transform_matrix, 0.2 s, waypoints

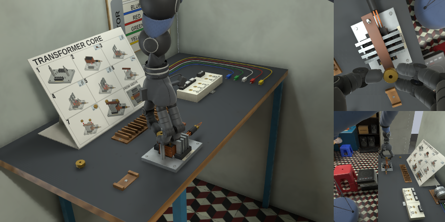R 550 -481 904, 0 0 -100, -13 99 0, 22, tips 0 -23 158, 15 22 160, -15 22 160. Camera 833 262 1390, -34 -82 -46, -92 40 -5
matrix: -0.991 -0.131 -0.003 0.550 -0.131 0.991 0.004 -0.481 0.002 0.004 -1.000 0.904; gripper: 0.022; thumb: 0.000 -0.023 0.158; index: 0.015 0.022 0.160; middle: -0.015 0.022 0.160

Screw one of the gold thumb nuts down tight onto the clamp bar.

matrix: -0.844 -0.536 -0.002 0.551 -0.536 0.844 0.003 -0.482 0.000 0.003 -1.000 0.904; index: 0.015 0.021 0.160; middle: -0.015 0.021 0.160
